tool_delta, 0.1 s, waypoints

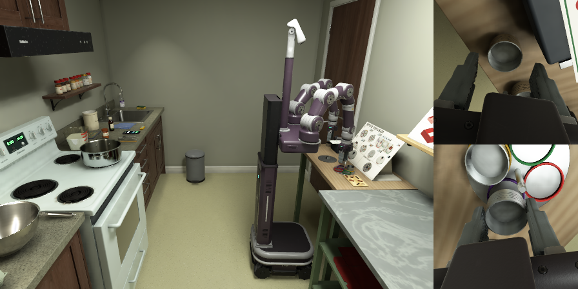R 859 746 1678, 0 100 0, -83 0 -56, 47. L 938 742 2104, 0 100 0, -58 0 -81, 64. Base. Camera 808, 0 35 94, 100 0 0

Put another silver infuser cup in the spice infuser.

R498499524500500500493 L499499533500500500500 B500500500
